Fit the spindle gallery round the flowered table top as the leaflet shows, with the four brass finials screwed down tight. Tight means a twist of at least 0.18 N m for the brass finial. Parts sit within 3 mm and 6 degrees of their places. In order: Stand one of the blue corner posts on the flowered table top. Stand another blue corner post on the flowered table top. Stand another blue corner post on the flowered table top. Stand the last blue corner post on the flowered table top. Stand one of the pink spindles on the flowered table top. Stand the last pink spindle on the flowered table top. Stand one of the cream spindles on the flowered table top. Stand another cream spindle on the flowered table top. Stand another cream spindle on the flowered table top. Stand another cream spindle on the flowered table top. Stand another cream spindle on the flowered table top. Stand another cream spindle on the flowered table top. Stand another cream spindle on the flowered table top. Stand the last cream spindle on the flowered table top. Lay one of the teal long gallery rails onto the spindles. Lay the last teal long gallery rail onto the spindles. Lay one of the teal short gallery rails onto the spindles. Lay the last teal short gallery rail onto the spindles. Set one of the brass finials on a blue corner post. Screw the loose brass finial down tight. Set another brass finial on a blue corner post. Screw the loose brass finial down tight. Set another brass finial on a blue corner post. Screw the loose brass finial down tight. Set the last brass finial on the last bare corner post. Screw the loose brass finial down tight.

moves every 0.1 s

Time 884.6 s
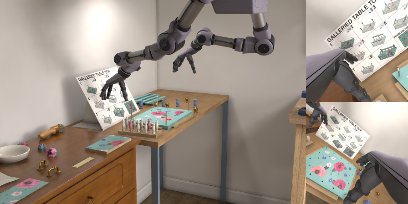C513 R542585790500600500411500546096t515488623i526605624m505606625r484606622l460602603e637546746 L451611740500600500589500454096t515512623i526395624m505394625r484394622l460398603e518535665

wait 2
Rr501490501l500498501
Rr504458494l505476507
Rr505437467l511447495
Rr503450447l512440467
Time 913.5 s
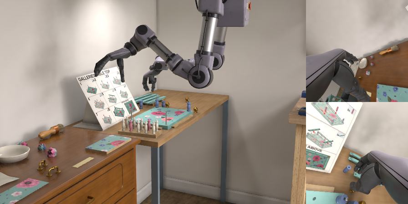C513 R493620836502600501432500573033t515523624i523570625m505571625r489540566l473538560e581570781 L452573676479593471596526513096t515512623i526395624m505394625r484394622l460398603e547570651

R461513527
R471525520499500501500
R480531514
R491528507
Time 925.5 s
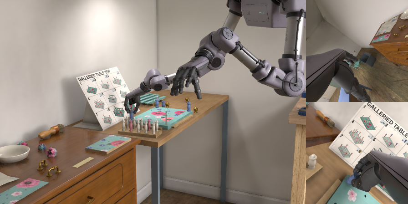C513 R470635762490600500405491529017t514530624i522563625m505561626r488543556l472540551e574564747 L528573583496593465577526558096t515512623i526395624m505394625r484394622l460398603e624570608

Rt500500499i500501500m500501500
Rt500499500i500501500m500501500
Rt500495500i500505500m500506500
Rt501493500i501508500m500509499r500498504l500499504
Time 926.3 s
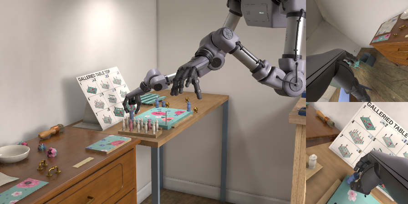C513 R470634762491600500405491530033t515523624i523571625m505571625r489540564l473539557e575564747 L528573583496593465577526558096t515512623i526395624m505394625r484394622l460398603e624570608

R503481506500507499500l500499503
R509475517500511499500r500500501l500499502
R515473528500513498500
R521481538499513498500
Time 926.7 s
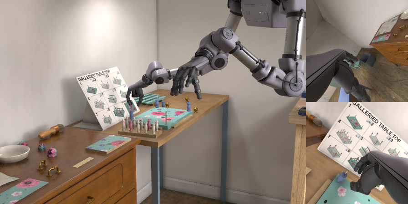C513 R474624770492600501411493544033t515523624i523570625m505571625r489540566l473538559e579565752 L528573583496593465577526558096t515512623i526395624m505394625r484394622l460398603e624570608

R523488543499512499500
R525495545500511499500
R525498546500511498500
R526499548499512498500
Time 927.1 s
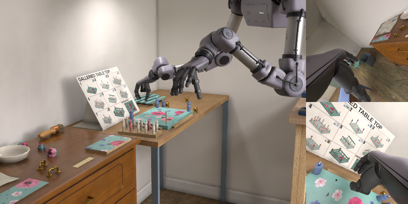C513 R485622788494600501419495558033t515523624i523570625m505571625r489540566l473538559e587562766 L528573583496594465577526558096t515512623i526395624m505394625r484394622l460398603e624570608

R525499547499512499500
R526499547500511499500
R525499546500511499500
R525499546500512499500
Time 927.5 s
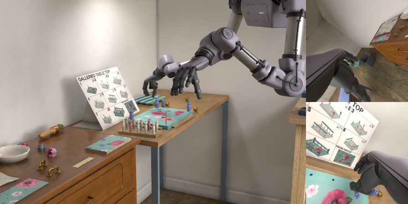C513 R494622805495600501428496569033t515523624i523570625m505571625r489540566l473538559e594556779 L528573583496594465577526558096t515512623i526395624m505394625r484394622l460398603e624570608

R525499547500512498500
R525499547499512498500
R525500546499511499500
R526504547500512499500
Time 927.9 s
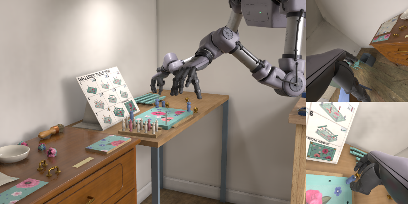C513 R505621826497600500442498581033t515523624i523570625m505571625r489540566l473538559e597548789 L528573583496594465577526558096t515512623i526395624m505394625r484394622l460398603e624570608

R525511545500513498500
R519519536500513498500
R514525526500513499500
R508525512500510499500
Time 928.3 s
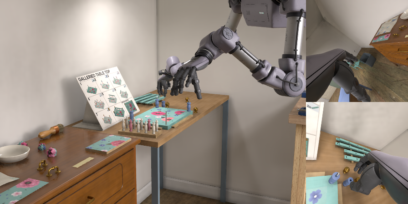C513 R513629840499600500458500591033t515523624i523570625m505571625r489540566l473538559e595547789 L528573583496593465577526558096t515512623i526395624m505394625r484394622l460398603e624570608

R503519504500506499500
R500511500500503500500
hold
hold
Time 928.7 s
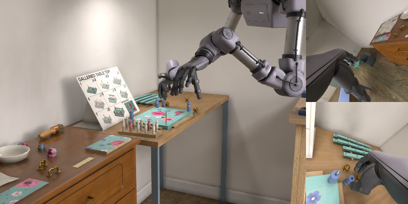C513 R514633840500600500461500592033t515523624i523570625m505571625r489540566l473538559e591550785 L528573583496593465577526558096t515512623i526395624m505394625r484394622l460398603e624570608

hold
R499504500
R499509500
R499512500
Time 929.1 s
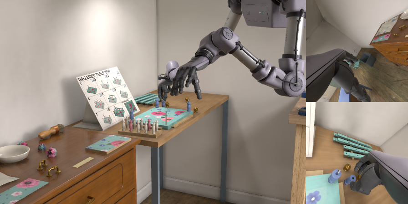C513 R513636840500600500461500592033t515523624i523570625m505571625r489540566l473538559e589551784 L528573583496593465577526558096t515512623i526395624m505394625r484394622l460398603e624570608

R499513499
R500511499
R500508499
hold
